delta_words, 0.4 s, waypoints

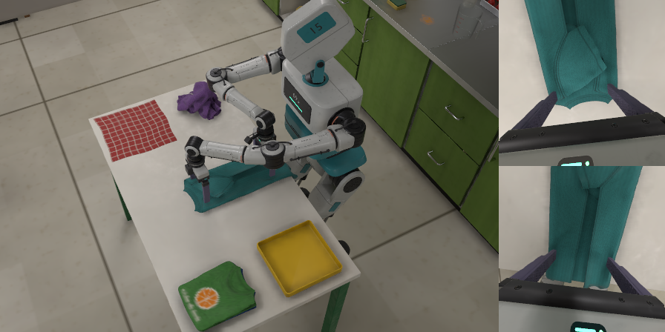R 54 1716 1443, 0 100 0, -46 0 89, 126. L -214 1716 1308, 0 100 0, 46 0 -89, 126. Base. Camera 2557, 0 77 64, 100 1 0

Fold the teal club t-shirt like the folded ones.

R left 36 up 15 away 15 tipnear 2 ccw 16 tipleft 1 close 19 L right 13 up 11 near 23 tipaway 2 ccw 19 tipright 2 close 22 B500500500
